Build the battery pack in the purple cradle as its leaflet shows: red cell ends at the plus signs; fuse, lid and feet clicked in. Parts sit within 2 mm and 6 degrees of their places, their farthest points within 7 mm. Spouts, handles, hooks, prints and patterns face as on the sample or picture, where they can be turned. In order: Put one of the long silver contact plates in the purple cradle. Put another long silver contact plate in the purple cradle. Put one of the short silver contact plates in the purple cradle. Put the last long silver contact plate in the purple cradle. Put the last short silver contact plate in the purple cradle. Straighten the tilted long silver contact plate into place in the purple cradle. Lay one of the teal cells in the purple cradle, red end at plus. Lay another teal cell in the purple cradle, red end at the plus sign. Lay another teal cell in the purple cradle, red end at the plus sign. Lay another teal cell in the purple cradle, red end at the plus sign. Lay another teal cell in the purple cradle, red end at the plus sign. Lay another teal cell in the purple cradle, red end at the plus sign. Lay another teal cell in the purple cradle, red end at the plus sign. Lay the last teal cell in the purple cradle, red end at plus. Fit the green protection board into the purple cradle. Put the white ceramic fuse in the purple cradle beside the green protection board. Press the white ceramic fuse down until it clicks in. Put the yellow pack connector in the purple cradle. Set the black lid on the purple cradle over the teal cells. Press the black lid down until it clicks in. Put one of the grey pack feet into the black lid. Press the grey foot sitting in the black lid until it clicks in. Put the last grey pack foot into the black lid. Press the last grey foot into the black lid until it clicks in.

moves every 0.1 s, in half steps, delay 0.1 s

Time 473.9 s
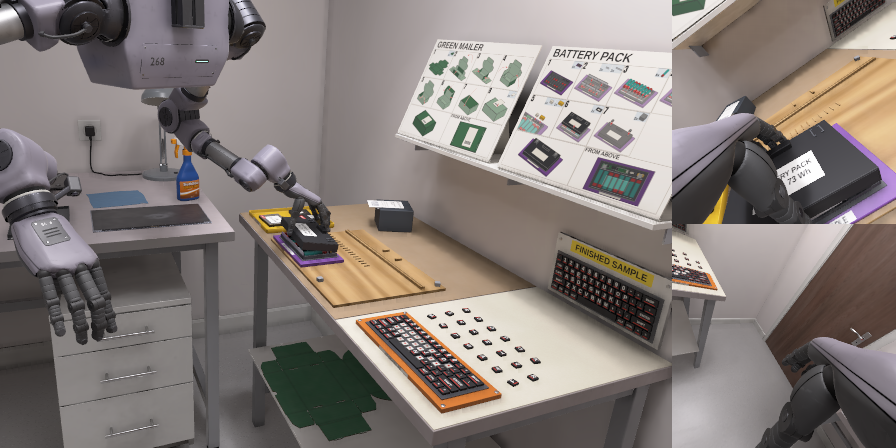C518 R419591420500600500582500443096t515488623i526605624m505606625r484606622l460602603e325518462 L489627623505600495409503458094t514507624i526398625m505398625r484397623l462405607e393557650

L494506492507494468500t502486503i500508502m499506501
L488516489506496469500t502488503i500507502m499506501r500499499
L492524491501500486500i500508502m499506501r500501500
L499524498t501485503i500510503m499507501
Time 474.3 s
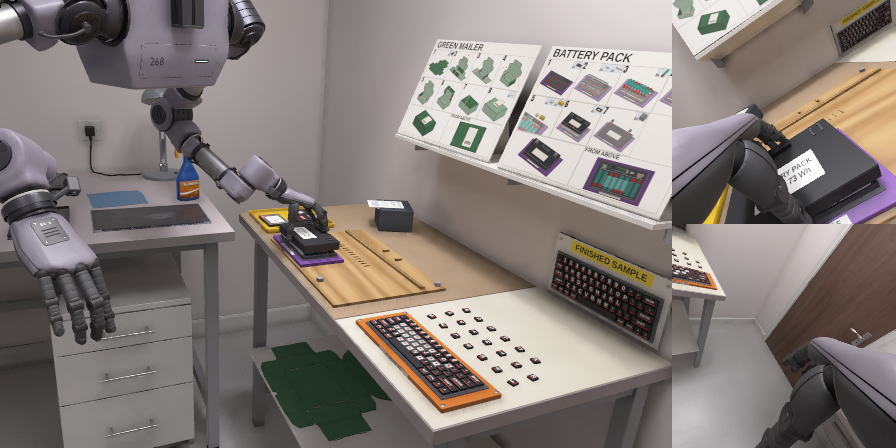C518 R419591420500600500582500443096t515488623i526605624m505606625r484606622l460602603e325518462 L488630622522598499412519457095t515508624i526397625m505398626r484396622l462405607e389556646

L501524502t501480503i500512502m499509500r500502500
L500520500500500500500t500478504i500514503m499509501r500502500
Lt501475503i500517503m499511500r500503501
Lt500473503m500508500
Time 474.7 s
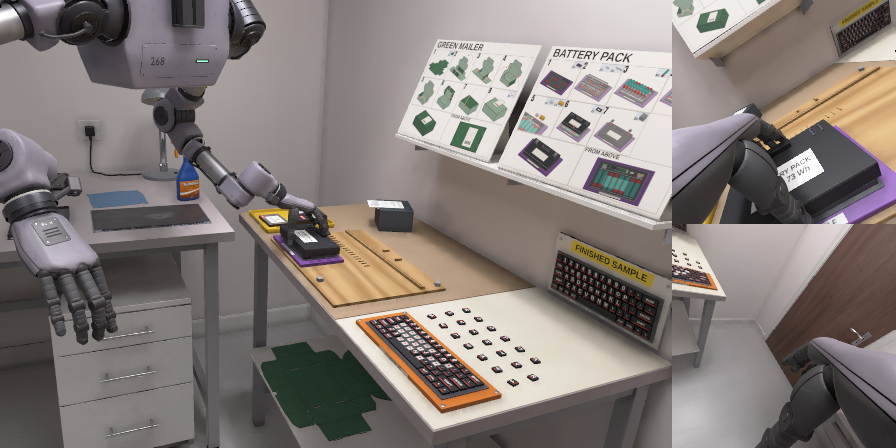C518 R419591420500600500582500443096t515488623i526605624m505606625r484606622l460602603e325518463 L488632622523597499412520457095t515507625i526397625m505398625r484397622l462405607e390556647

Lt500476503i499515503r500503500
Lt500480503i499513503m500507501r500501500
L498506501t500483503i499512503m500507501
L497496500t500485503i499511503m500506501r500502500
L498486501
